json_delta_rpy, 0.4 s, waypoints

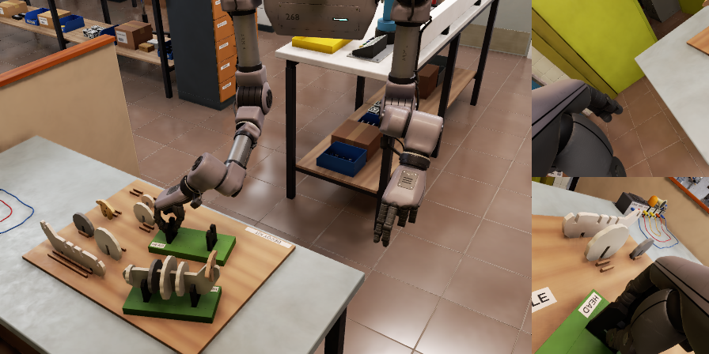R 394 -338 72, 2 -7 -100, 12 -99 8, 8, tips 14 36 124, 22 60 125, 5 58 126, -12 43 56, -28 41 51. L 444 241 231, 5 -1 -100, -96 26 -5, 96, tips 15 12 123, 26 -105 124, 5 -106 125, -11 -40 66, -27 -38 60. Base. Camera 1378 227 983, -79 -23 -56, -26 96 -3

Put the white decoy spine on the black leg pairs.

{"right": {"position": {"x": 3.0, "y": -5.8, "z": 37.4}, "rotation": {"roll": 0.0, "pitch": 0.0, "yaw": 1.8}, "grip": 0.31, "thumb": {"thumb_x": 0.0, "thumb_y": -11.2, "thumb_z": -0.1}, "index": {"index_x": 1.1, "index_y": 9.8, "index_z": 0.0}, "middle": {"middle_x": 0.0, "middle_y": 11.0, "middle_z": -0.6}, "ring": {"ring_x": 0.1, "ring_y": -3.2, "ring_z": 8.1}, "little": {"little_x": 0.1, "little_y": -1.5, "little_z": 5.5}}, "left": {"position": {"x": 0.0, "y": 0.0, "z": 0.1}, "thumb": {"thumb_x": 0.0, "thumb_y": -0.3, "thumb_z": 0.1}, "index": {"index_x": 0.0, "index_y": 0.1, "index_z": 0.0}, "middle": {"middle_x": 0.0, "middle_y": 0.1, "middle_z": 0.0}, "ring": {"ring_x": 0.2, "ring_y": 0.5, "ring_z": 0.8}, "little": {"little_x": 0.2, "little_y": 0.1, "little_z": 0.1}}, "base": {"forward": -0.1, "left": 0.0, "turn_left": 0.0}}
